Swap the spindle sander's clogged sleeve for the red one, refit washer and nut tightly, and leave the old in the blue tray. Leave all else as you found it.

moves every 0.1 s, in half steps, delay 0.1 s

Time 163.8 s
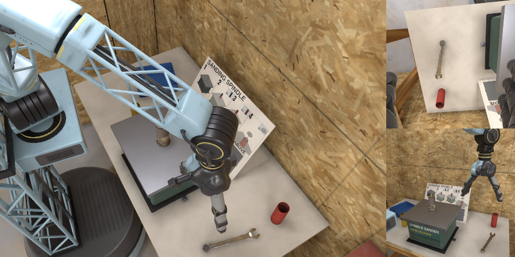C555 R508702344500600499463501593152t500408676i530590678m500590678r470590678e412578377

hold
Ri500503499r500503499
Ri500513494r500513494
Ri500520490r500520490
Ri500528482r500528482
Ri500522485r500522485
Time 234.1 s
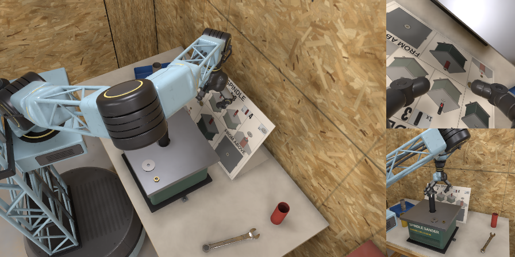C555 R520737449500600501409499542056t500459664i530623659m500539666r470624657e467631352

R564500410499490498500e481522453
R565500410499490498500e481522458
R564498412499490498500e484522463
R564498412497490499500e488522466
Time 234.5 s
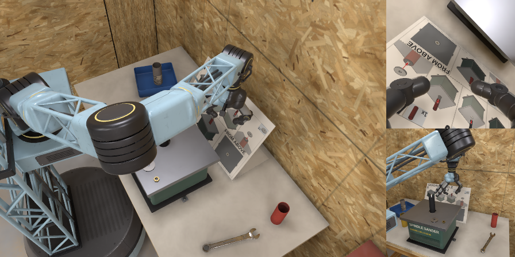C555 R533737429500600501406499535056t500459664i530623659m500539666r470624657e462637343

R564498410499490498500e490524469
R565498410499490498500e490522474
R563498411499492498500e493522479
R564498412499492498500e497524481
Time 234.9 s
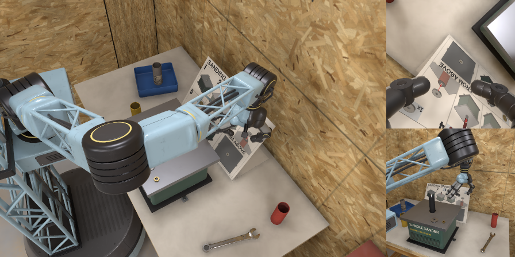C555 R548736406499600501404499527056t500459664i530623659m500539666r470624657e460642336

R564498412499490498500e500526484
R564498412499490498500e503524489
R564498412499492498500e508524493
R565500414499492498500e511528496
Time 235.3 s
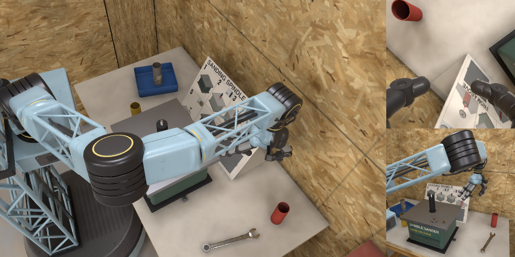C555 R560736389499600501402499521056t500459664i530623659m500539666r470624657e461648333

R564502412499492498500e512530498
R561514416499492498500e517534502
R558528423497494499500e519538506
R549550436496494497500e522542506
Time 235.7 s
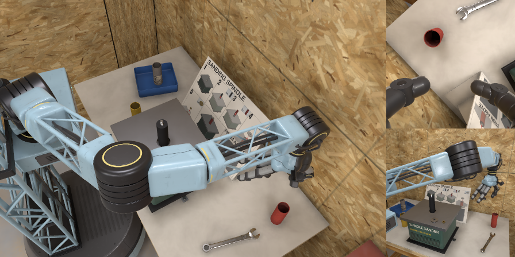C555 R573739370499600501401499515056t500459664i530623659m500539666r470624657e465657333

R540566448498494496500e520548503
R526578465499494498500e516552500
R518582479499496498500e513548499
R510566492498498496500e508534498
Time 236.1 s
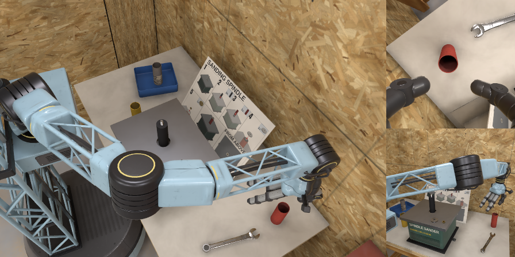C555 R579755361499600501401499510056t500459664i530623659m500539666r470624657e469668334

R502542499498498496500e503520496
R499518503
hold
hold
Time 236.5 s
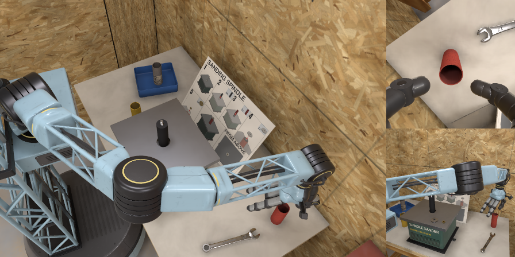C555 R579761361500600500400500509056t500459664i530623659m500539666r470624657e469670333

hold
R497522504
R497544506
R498560505
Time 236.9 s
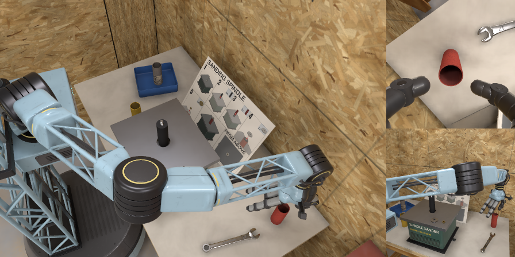C555 R579765362500600500400500509056t500459664i530623659m500539666r470624657e469672333

R500562500e510536501
R500550500e510534501
R498534501500500500500e504522500
R498514501
